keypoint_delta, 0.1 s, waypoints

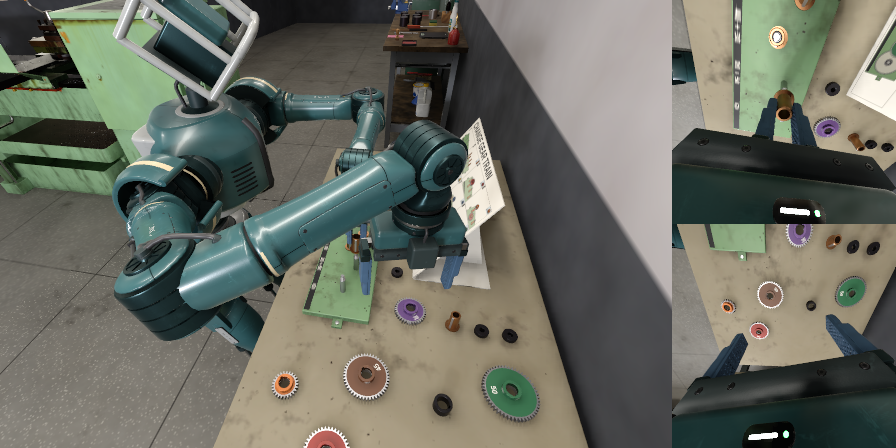R 92 391 312, -1 100 -1, 100 1 7, 110. L 33 562 583, 0 100 -1, 98 0 -20, 20. Base. Camera 687, -2 66 75, 100 3 0

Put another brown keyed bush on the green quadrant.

R500500500500500499500500501 L501512500480500506519500498 B500500500
